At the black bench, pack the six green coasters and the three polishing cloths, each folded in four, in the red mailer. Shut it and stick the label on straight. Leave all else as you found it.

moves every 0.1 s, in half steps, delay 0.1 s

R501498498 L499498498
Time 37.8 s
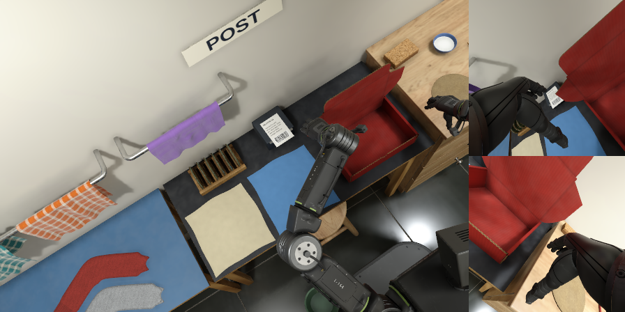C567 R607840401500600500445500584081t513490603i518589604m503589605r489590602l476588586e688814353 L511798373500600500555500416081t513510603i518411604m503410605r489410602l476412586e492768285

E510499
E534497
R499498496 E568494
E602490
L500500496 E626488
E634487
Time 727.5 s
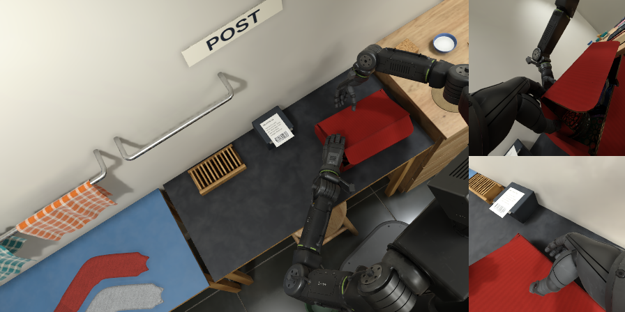C567 R534847420496565424436557552063t513502604i517577606m503577605r490578602l477578591e611786399 L526842381515578561480563425042t513488605i518433605m503433605r490432602l477431592e493811266

R500518494
hold
Li500503500
hold
Lt501498499
hold
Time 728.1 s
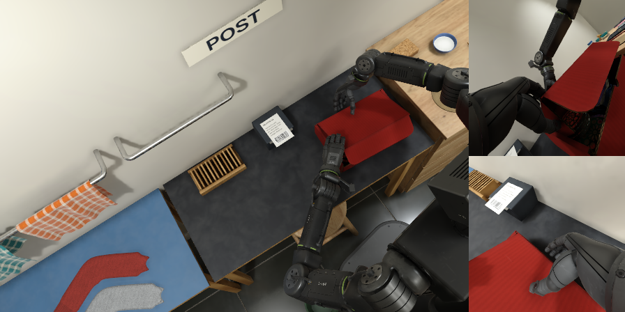C567 R534851419496565424436557552063t513502604i517577606m503577605r490578602l477578591e610788398 L527842381515578561480563425042t513488605i518433605m503433605r490432602l477431592e493811266

hold
R501500496
R501502496
R502504494
Lt502497500i500502500
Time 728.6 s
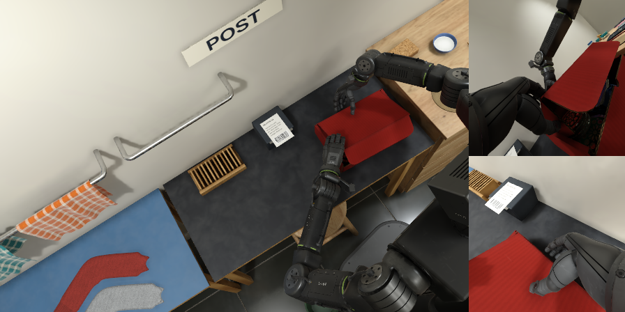C567 R534851419496565425436557552063t513502604i517577606m503577605r490578602l477578591e610788398 L527842381515578561480563425043t512489604i518433605m503433605r490432602l477431592e493811266

R502504494
R502504494
R504504493
Li500503500
R505500494 Lt502497501i499503501
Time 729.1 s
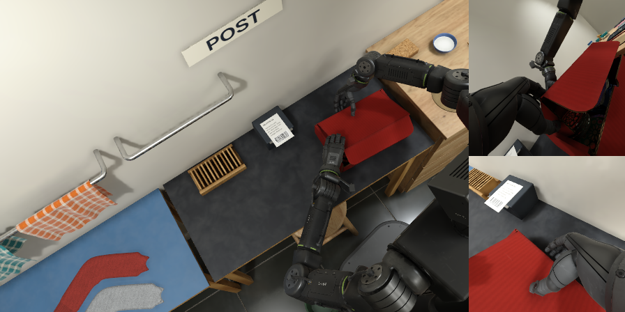C567 R534852418496565425436557552063t513502604i517577606m503577605r490578602l477578591e610789398 L526842381515578561480563425043t512488604i518433605m503433605r490432602l477431592e493811266

R504500493
hold
Rt499499500 Li500502500
hold
Rt498499500 Lt502496499i501501499
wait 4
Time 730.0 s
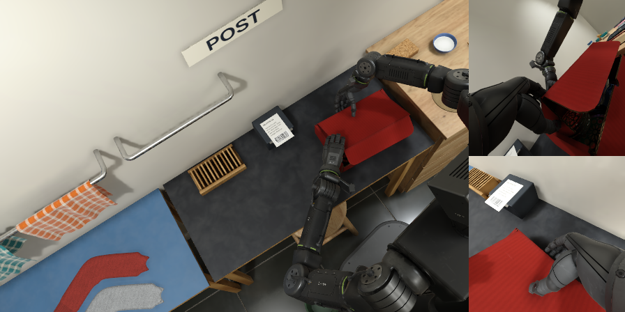C567 R535852418496565424437557552064t513501605i517577606m503577605r490578602l477578591e611789398 L526842381515578561480563425042t513488604i518434605m503433605r490432602l477431592e493811266

Rt498500500
Lt501497500e488490508
Rt497500500 Li500501500e482484511
Le478480513
Le478482513
L498494496
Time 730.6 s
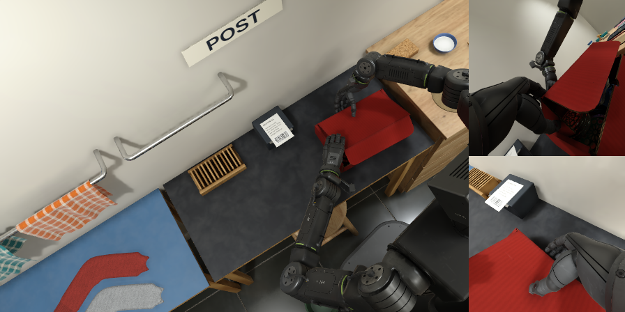C567 R535852418496565424437557552064t513501605i517577606m503577605r490578602l477578591e611789398 L527842381515578561480563425042t513488604i518434605m503433605r490432602l477431592e491809267

Rt497501500 L494486492
L486474488e474476496
L482464484i500499500e467468492
L483464483t500501500e469470489
L488468484500498500500t499502500e478480489
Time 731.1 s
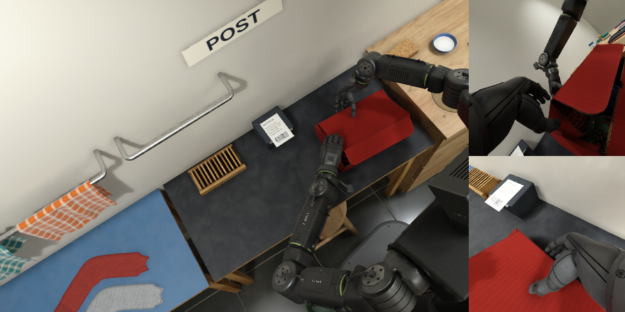C567 R535852418496565424437557552064t513500605i517577606m503577605r490578602l477578591e611789398 L524838379515578561480563425040t514486604i518434605m503433605r490432602l477431592e486805267

Rt497502500 L497474485500494500500e493496486
L511478481501488498500t499502500e509510481
L522482474500484500500
L530484465500482500500
L538486459500480500500
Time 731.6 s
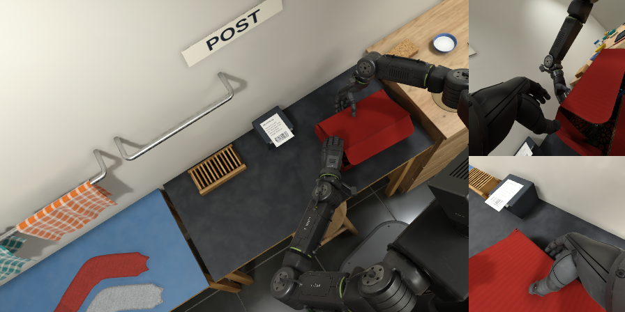C567 R535852418496565424437557552064t513500605i517577606m503577605r490578602l477578591e611789398 L525833375511578562485563423042t513488604i518433605m503433605r490432602l477431592e485804263

Rt497503499 L543488453500480500500
L549488453500480500500
L549490453500482500500
Rt497503500 L548490457500482500500
L547492461500482500500
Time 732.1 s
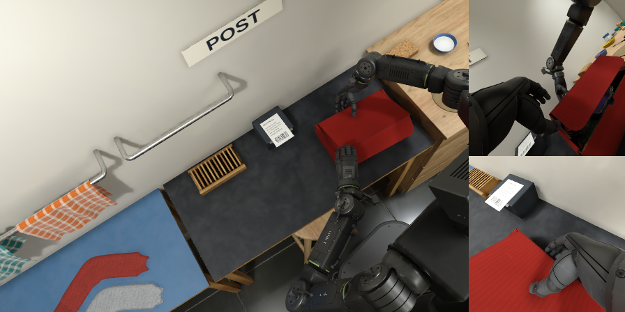C567 R535852417496565424437557552064t513501604i517577606m503577605r490578602l477578591e611789398 L534830365502578562497562422042t513488604i518433605m503433605r490432602l477431592e494812255

Rt496503500 L543494469500482500500
L537496476500482500500
L535500488500482500500e552528498
L532504496500480500500e557528507
Rt496503501 L534508506500480500500e563528515
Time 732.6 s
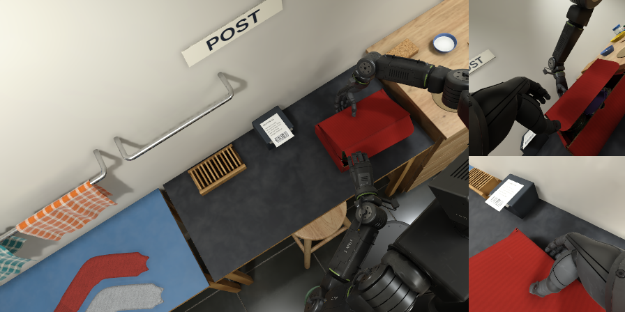C567 R535852417496565424437557552064t513501604i517577606m503577605r490578602l477578591e611789398 L542830360494578562508562422042t513488604i518433605m503433605r490432602l477431592e506819250

L539512513500480500500e571528519
L544518517500480500500e577526524
Rt497504500 L547524519500478500500e580524527
L548526521500478500500e572518533
L547528522500480500500e565512538
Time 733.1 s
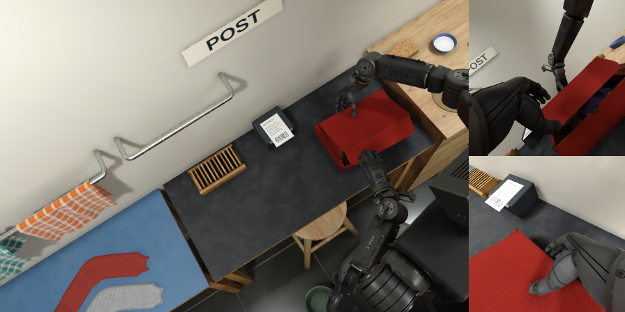C567 R535852418496565424437557552064t513501605i517577606m503577605r490578602l477578591e611789398 L551833363484578560520562424042t513488604i518433605m503433605r490432602l477431592e521825254

L544526522500482500500e559508535
L538526523500484500500
L529524522500488500500
L519524524
Rt496504500 L509522523
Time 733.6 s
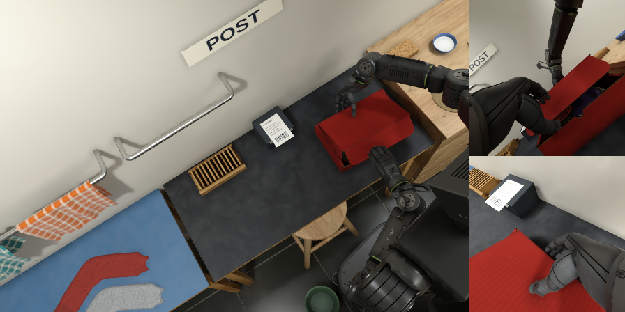C567 R535852418496565424437557552064t513501605i517577606m503577605r490578602l477578591e611789398 L559839369477578558529562427042t513488604i518433605m503433605r490432602l477431592e535827261

L504518520
L502512513
hold
hold
hold
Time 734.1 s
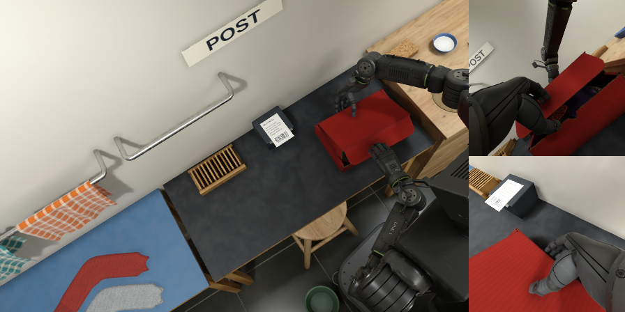C567 R535852418496565424437557552064t513501605i517577606m503577605r490578602l477578591e611789398 L560842372476578557529562427042t513488604i518433605m503433605r490432602l477431592e537827265

L500498497
hold
L498502499
L499504502
L497506503
L497506503
L496506505
L496506505
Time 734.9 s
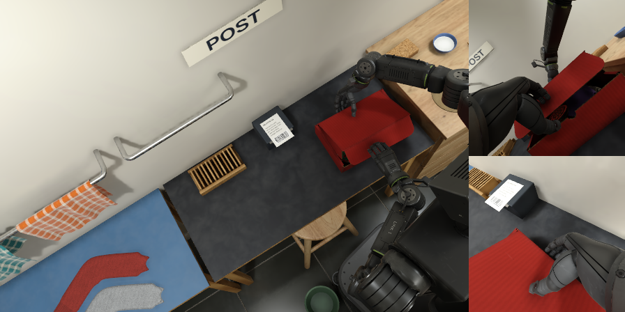C567 R535852418496565424437557552064t513501605i517577606m503577605r490578602l477578591e611789398 L559843373477578558529562427042t513488604i518433605m503433605r490432602l477431592e537827265

L495506506
Rt496504499 L495508506m500499501
L495508506
L495508506
L495506506
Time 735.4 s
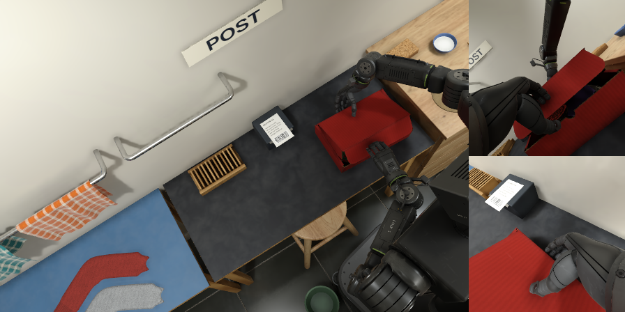C567 R535852418496565424437557552063t512502604i517577606m503577605r490578602l477578591e610789398 L559845374476578558529562427042t513488604i518433605m504434605r490432602l477431592e537826267

Rt497503500 L495504506m500498501
L495506506
L493506508
Rt497503501 L493506508m500497500
L495504509
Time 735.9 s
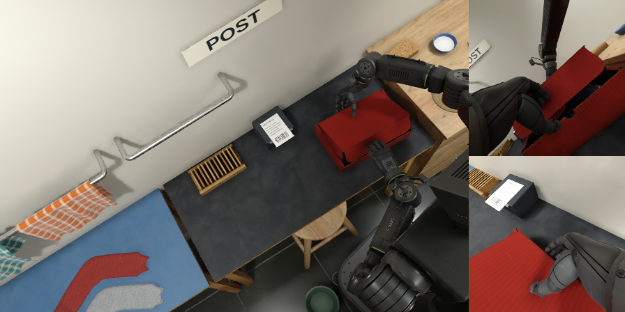C567 R535852418496565424437557552063t512502604i517577606m503577605r490578602l477578591e610789398 L558846376476578558529562427042t513488604i518434605m504434605r490432602l477431592e537826268

L495504509i499499500
Rt497502500 L495502509m499496501
Rt498502500 L493502508
L493502508
Rt498501500
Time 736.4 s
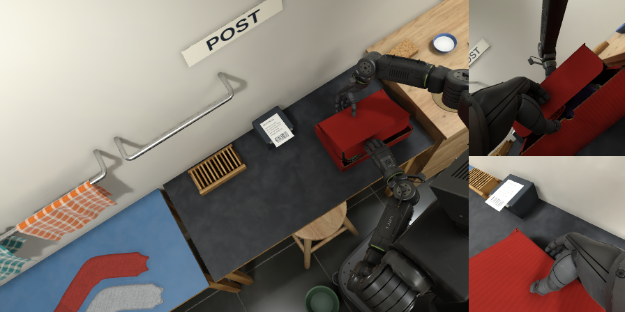C567 R535852418496565424437557552062t512503605i517577606m503577605r490578602l477578591e610789398 L557847378476578558529562428042t513488604i517433605m503434605r490432602l477431592e536826269

R500502497500500500500t498500500 L495502506i501500500m500495501
L496502505
Lm500494501
Rt499499500
hold
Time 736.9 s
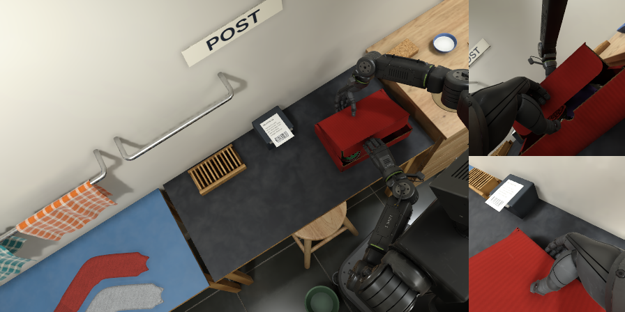C567 R535852418497565424437557552062t512503605i517578606m503577605r490578602l477578591e610789398 L556847378476578558529563428042t513488604i518433605m503435605r490432602l477431592e536826270

Lm500493501
Rt499499499 L499502502
R501502496
hold
Rt499499500i500499500 Lm500494500
hold
R501502496502500501500 L499502502
L499504502
R502504494504500501500t499499500 L500506500
R502504494506500502500 L500510500m500494501
R501504493506500502500i500499499 L500512500
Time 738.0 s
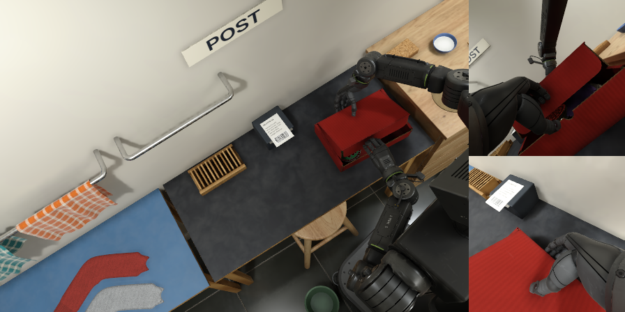C567 R535852418496566425436556552063t513502604i517578606m503578605r490578602l477578591e610789398 L557848378476578558529563428043t513488604i518433605m503433605r490432602l477431592e536826270

R501504493506500502500 L500512500
R501504493507500504500 L500512500
R502504494t499499500 L498512499
R502504494506500505500i501499501 L498512499
R502504494506500505500 L498512499m501495501
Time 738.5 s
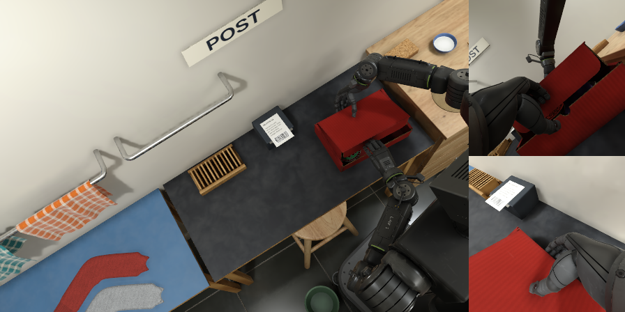C567 R535853417495569428435553554064t513501604i518577605m503578605r490578602l477578591e613789398 L557850378476578558529563428043t513488604i518433605m503432605r490432602l477431592e537826269

R501504493507500504500 L500512500m500496501
R502504491507500504500t498499500i500499500 L500512500
R502504491506502502500 L500512500
R502504494507500504500 L500512500
R502504494t498499500 L500512500
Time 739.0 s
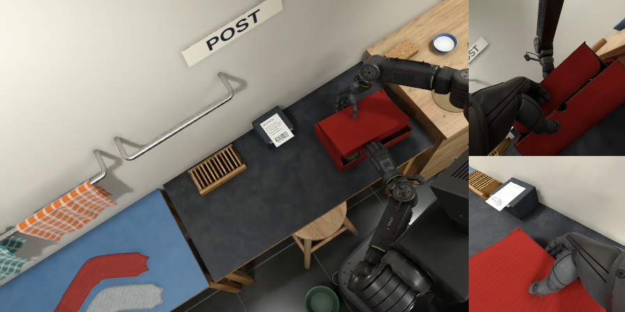C567 R535853417493572431434549557064t513501604i518578605m503578605r490578602l477578591e615789398 L557852377476578558529563428042t513488604i518433605m503433606r490432602l477431592e537826269

R501504493507500504500e511496502 L499512502
Ri499498501 L499512502m501495500
R502504494507500504500t497500500 L499512502e492500506
R502504494 L499510502
R502504494506500502500i500498500 L499510502
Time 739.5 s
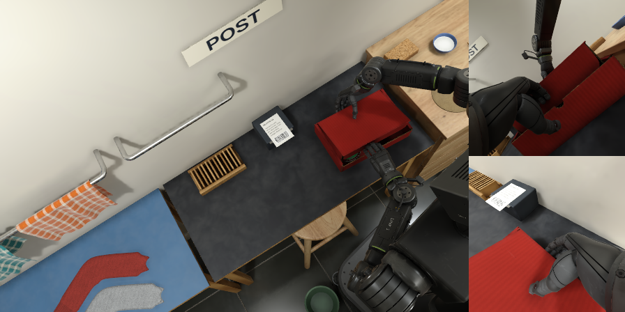C567 R535853417492575434433545559065t513500604i517578606m503578605r490578602l477578591e617788398 L557855377476578558529563428042t513488604i518433605m503434605r490432602l477431592e537826269

R502504494t498502500i500499500r500498500l500499501 L499508502
R502504494503500503500t500507501i500498500m500498500r500495500l500496501 L499508502m500493501
Rt500508501i500497501
Rt500508500
Ri500496500
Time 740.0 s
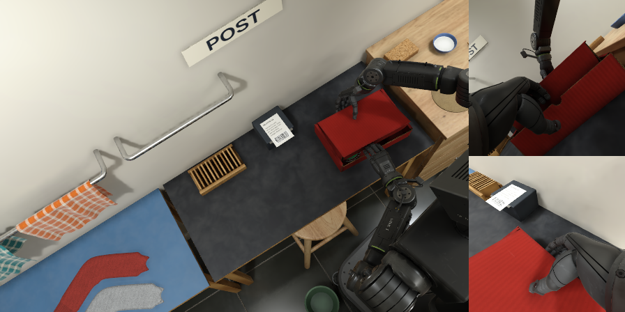C567 R536853417491576436432543560064t513502605i518579606m503578605r490574602l477574592e619789398 L557856377476578558529563428042t513488604i518433605m504434605r490432602l477431592e536826269

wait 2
Rt499508500i500495500m500496500r500497500l500499500 Lm500493501
Rr500499500
Rt499505500i500496500m500497500l500499500
Rt499504500i500497500 L498500499m499492500
Rt499503500i500498501m500498500 L502498494
Rt499502500 L505496488
L507492482
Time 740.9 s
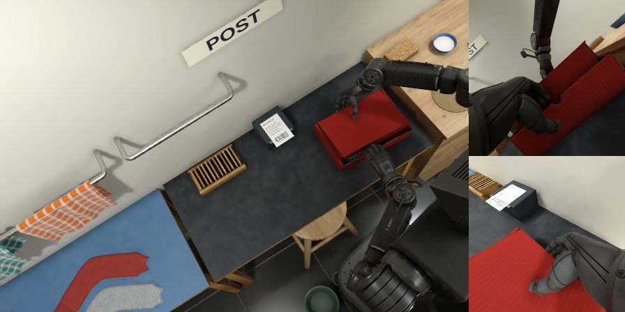C567 R535853417491576435432543560062t514503604i518578605m503577605r490574602l477573592e619789398 L558856376476578558529563428042t513488604i518433605m504433605r490432602l477431592e536826269

Rt498502500 L509490481
Ri500499500 L507488485
Rt498502500 L505488488m500500501
Rm500499500 L504482493m500505500
Rt498502500 L501478496m501506500
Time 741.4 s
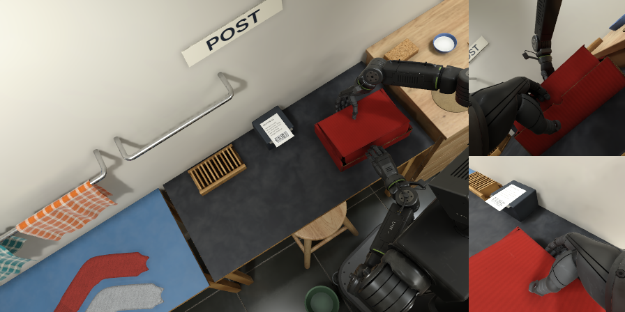C567 R535853417491576435432543560063t514502604i518578605m503576605r490573602l477573592e619789398 L559854374476578557529562427046t513488604i518433605m503427606r490432602l477431592e537827266

L500472497
L498470499
L498470499
L500474500
L500476500
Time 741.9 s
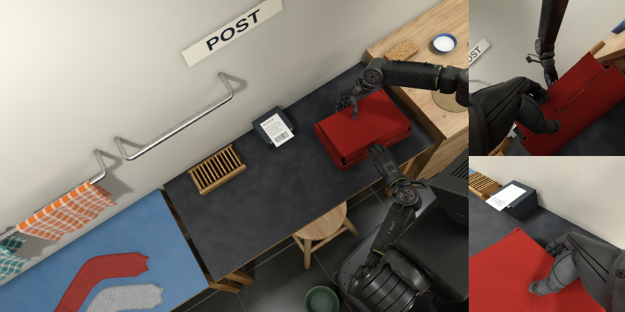C567 R535853417491576435432543560063t514502604i518578605m503577605r490573602l477573592e619789398 L559849374477579557529562427043t513488604i518433605m504432606r490432602l477431592e537827266

L497480503
L495480509
L490482515
L489486519
L489494519
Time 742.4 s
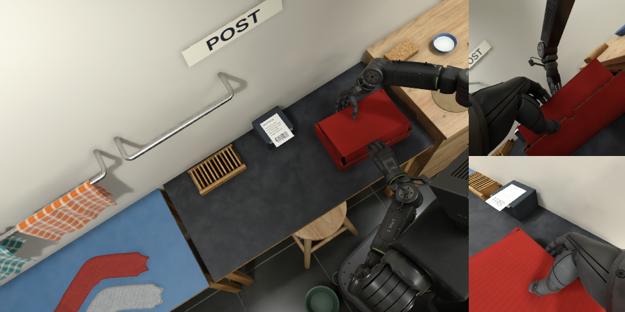C567 R535853417491576435432543560063t514502604i518578605m503577605r490573602l477573592e619789398 L558844375477578557529562427043t513488604i518433605m504432606r490432602l477431592e537827267

L490498518
L490502518
L490506515
L491508511e491496516
L493506508
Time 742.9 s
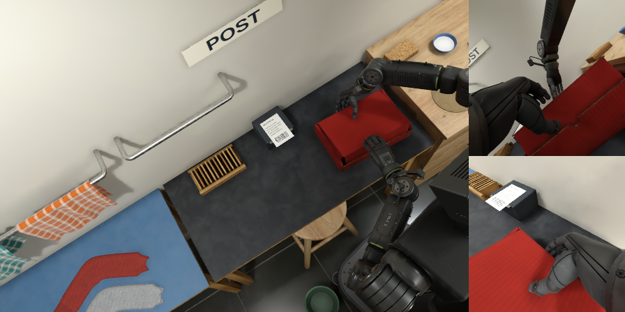C567 R535853417491576435432543560063t514502604i518578605m503577605r490573602l477573592e619789398 L556844380476578557529562427043t513488604i518433605m504432606r490432602l477431592e536826271

L496504505
hold
hold
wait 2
L500502497
L501506496
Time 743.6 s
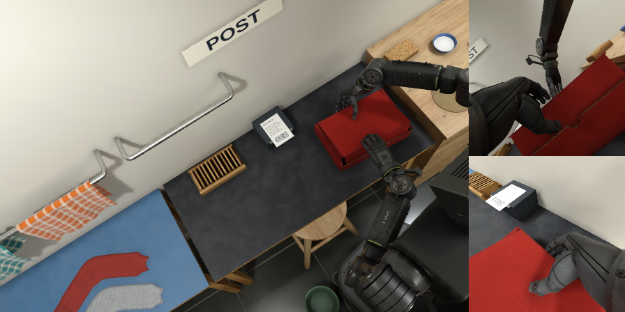C567 R535853417491576435432543560063t514502604i518578605m503577605r490573602l477573592e619788398 L555845381477578557529562427043t513488604i518433605m504432606r490432602l477431592e535826272

L501508496
L501510496
L501510496
L501512496
L501510496m499501499
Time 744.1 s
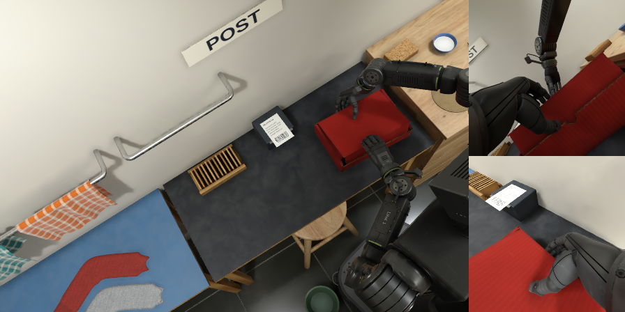C567 R535854417491576436432543560063t514502604i518578605m503577605r490573602l477573592e619788398 L555847381477578558529562427044t513488604i518432605m504432606r490432602l477431592e536826272

L501510496
L500510494i499502500m500502499
L500512494m500502500
Rt500498500m500501500r500505500l500504499 L500512494
Rr500506500 L500512497i500502500
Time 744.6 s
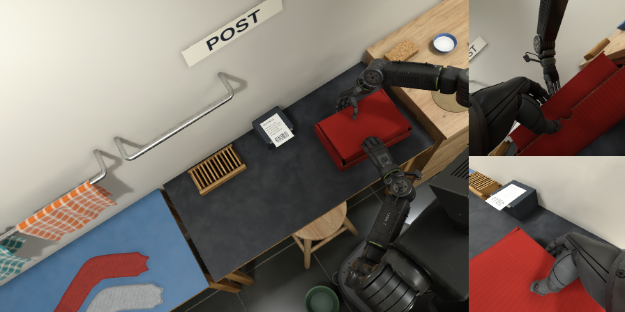C567 R535854417491576436432542560061t512504604i518578605m503577605r490573602l477573592e620789398 L555850381477578558529562427043t513488604i517432605m503433605r490432602l477431592e536826271

R500498497i500498500r500504500 L500496497i500502500m500502500
hold
Rr500499500 Li500502500
Li501500500m500499500
Ri500498500 Li500499500
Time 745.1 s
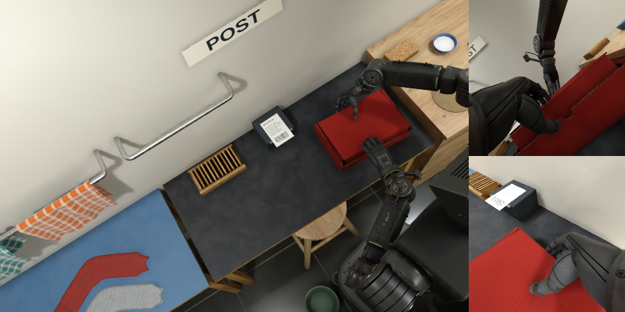C567 R535854417491576436432543560064t513502604i518578605m503578605r490578602l477577591e619789398 L555850380476578557529562427042t513488604i518434605m503434605r490432602l477431592e536826271

Li500499500
L500502497
Ri500497500 L500506497
L500508497
L501510496
L501510496
Ri499497501 L501512496
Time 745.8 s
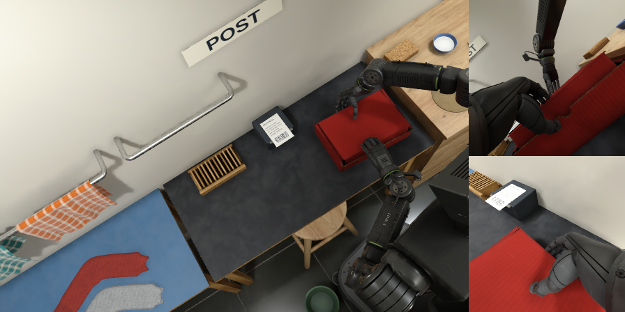C567 R535854417491576436432543560064t513502604i518578605m503578605r490578602l477577591e619789398 L555851380476578558529562427043t513488604i518433605m503433605r490432602l477431592e536826271

L500512497
L500510497
L500510497
Ri500497500 L500510497
L500512497m501501501
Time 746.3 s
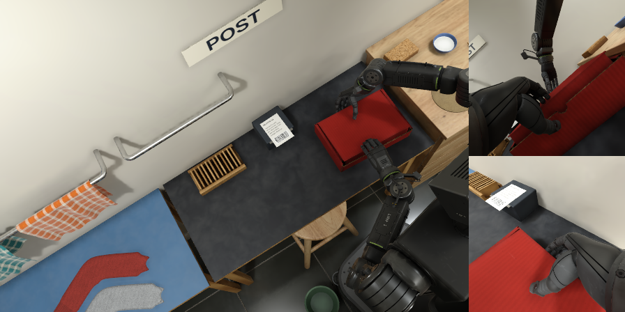C567 R535854417491576436432542560064t513502604i517578606m503578605r490578602l477577591e619789398 L555853380476578558529562427043t513488604i518433605m503432605r490432602l477431592e536826271

L501512496i500501500
L501510496
L500510497m500502500
L500510497i500501500
Ri501497500 L500510497
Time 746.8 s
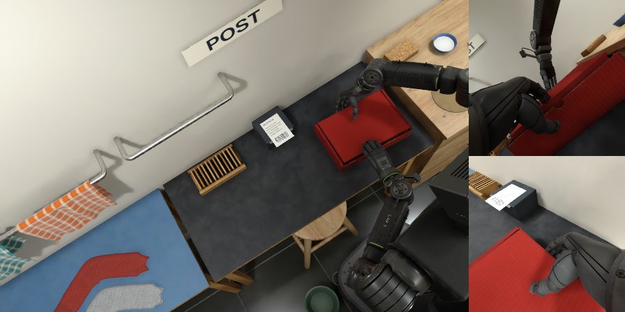C567 R535854417491576436432543560063t513502604i517577605m503578605r490578602l477577591e619789398 L556856380476578558529562427043t513488604i518433605m504432606r490432602l477431592e536826271

L500510497m500502499
L500510497
L500510497m499503499
L500510497
L500510497
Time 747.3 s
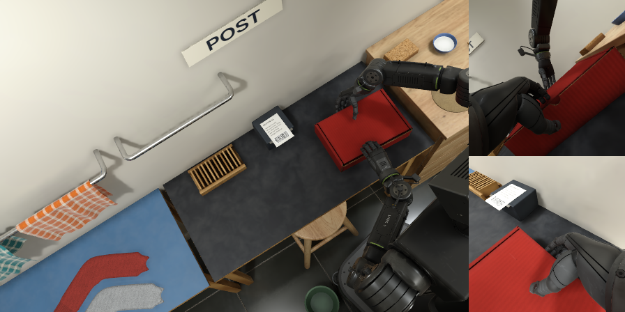C567 R535854417491576436432543560063t513502604i518577605m503578605r490578602l477577591e619789398 L555858380476578558529562427043t513488604i518433605m504432605r490432602l477431592e537826271

Ri499497501 L500508497
L500506497
hold
hold
Ri500496500 L498502499m501504500
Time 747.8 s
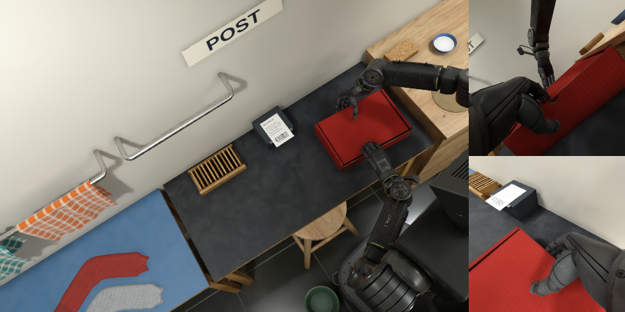C567 R535854417491576436432542560064t513502604i517578606m503578605r490578602l477577591e619789398 L556859380476578558529563428044t513488604i518433605m503432605r490432602l477431592e537826271

L500498497i500502500m501505500
L500494497
L501488496m500505500
L501484493
L501482493i500499500m500501500
L501482493i500499500m500498500
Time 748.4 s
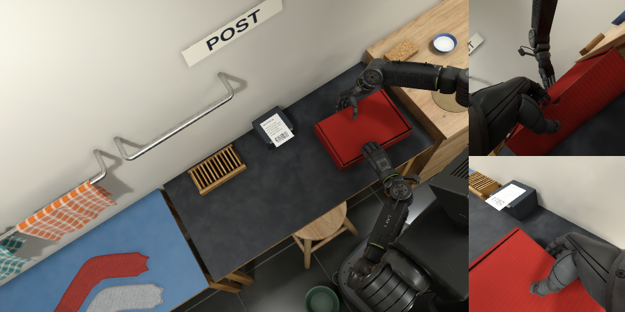C567 R535854417491576436432543560063t513502604i517577605m503578605r490578602l477577591e619789398 L556857379476578557529562427040t513488604i518434605m503436605r490432602l477431592e537826271

L500484494m500497500
L500486494
L500488494
hold
hold
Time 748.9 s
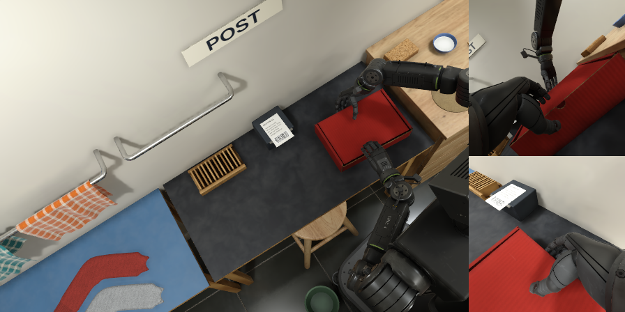C567 R535854417491576436432543560063t513502604i517577605m503578605r490578602l477577591e619789398 L556854379477578557529562427042t513488604i518433605m503434605r490432602l477431592e537826270

hold
Ri501498500
R502498494
R502498491
R504498490
R504498490i500497501
R505498491
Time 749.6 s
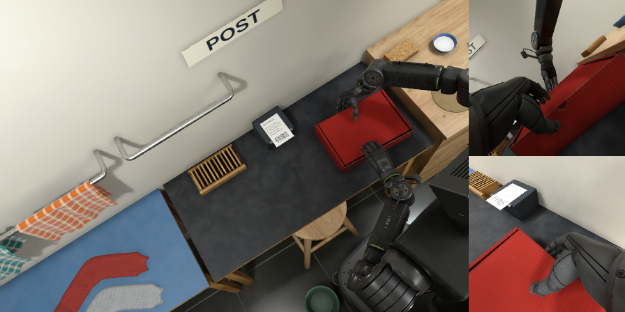C567 R536854416491576436432543560063t513502604i518577605m503578605r490578602l477577591e620789398 L556854379477578557529562427042t513488604i518433605m503433605r490432602l477431592e537826269

R504498490i499497501
R505498488
R505498488
R505498488i500497500
R505498488
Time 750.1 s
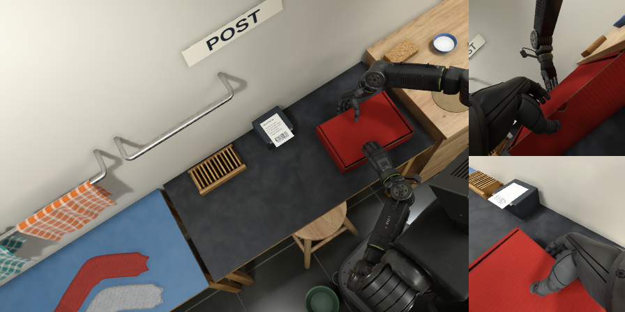C567 R537854414491576436432542560063t513502604i518577606m503578605r490578602l477577591e622788398 L556854379477578557529562427042t513488604i518433605m503433605r490432602l477431592e537826269

R504498490
R504498490
R504498490
R505498488
R505498488
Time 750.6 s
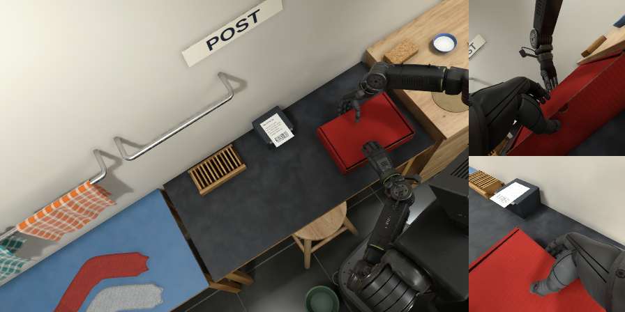C567 R537854413491576436432542560063t513502604i518577606m503578605r490578602l477577591e623788398 L556854379477578557529562427042t513488604i518433605m503433605r490432602l477431592e537826269

R505498488
R504500490i500497499
R505500488 Lt500499500
R505498488
R505498488i500496501m500499500
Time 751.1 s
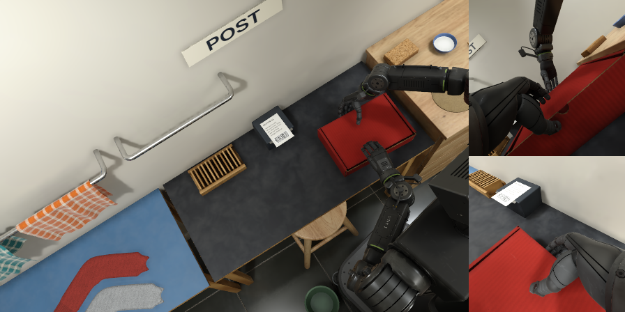C567 R538854411490576436432542560065t513502604i518579604m503579605r490578602l477577591e624788397 L556854378477578557529562427044t513490604i518433605m503433605r490432602l477431592e537826269

R505498488i500495501m500498500
R505500488i500494501 Lt500497500
R505500485i500493501m500496500 Lt500496500
R505500485i500492501 Lt500495500
hold
